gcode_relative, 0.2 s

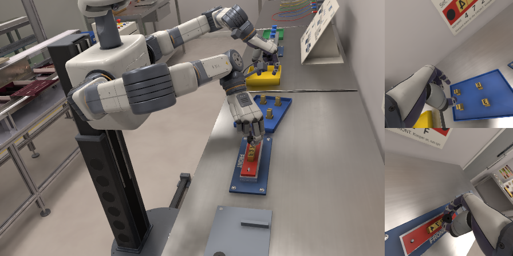R 528 -167 98, 0 -1 -100, 57 -82 0, 18, tips 15 28 124, 24 60 126, 6 63 125, -10 43 56, -22 42 51. L 542 177 161, 0 1 -100, -100 1 0, 22, tips 15 -21 124, 15 -73 125, 6 -43 74, -10 -40 66, -21 -39 60. Base. Camera 639 -942 612, -30 81 -51, 95 27 -14

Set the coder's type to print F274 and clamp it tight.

T1 G91 G1 X-4.2 Y44.4 Z-0.5 A0.0 B0.0 C0.0 S3.8
T2 G91 G1 X0.0 Y0.0 Z0.0 A0.0 B0.0 C0.0 S21.7
